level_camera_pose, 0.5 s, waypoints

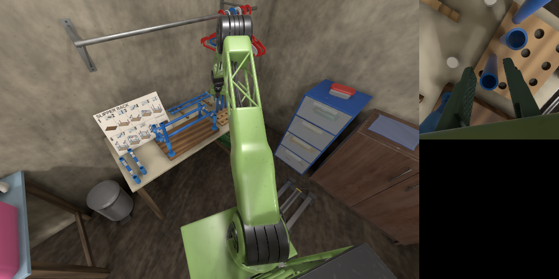R 65 749 1083, 2 97 26, 100 0 -8, 38. Base. Camera 890, 0 75 66, 100 0 0
R516687521502597526600500492038 B500500500

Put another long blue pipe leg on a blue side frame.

R516691520502596526600500492000
